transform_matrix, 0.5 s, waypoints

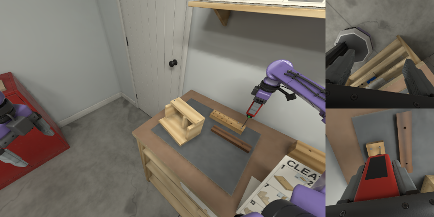R 471 -602 202, 0 0 -100, -52 86 0, 46. L 422 280 321, 0 0 -100, 93 -37 0, 88. Base. Head -15 43. Camera 130 -23 656, 70 -19 -68, -27 -96 0
right matrix: -0.856 -0.517 -0.004 0.471 -0.517 0.856 -0.002 -0.602 0.005 0.000 -1.000 0.202; gripper: 0.046
left matrix: 0.368 0.930 0.000 0.422 0.930 -0.368 0.001 0.280 0.000 -0.001 -1.000 0.321; gripper: 0.088
base: 0.000 0.000 0.000
head: -0.270 0.750

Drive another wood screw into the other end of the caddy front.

right matrix: -0.856 -0.518 -0.002 0.471 -0.518 0.856 -0.003 -0.601 0.004 -0.001 -1.000 0.191; gripper: 0.036
left matrix: 0.368 0.930 0.000 0.421 0.930 -0.368 0.000 0.281 0.000 0.000 -1.000 0.321
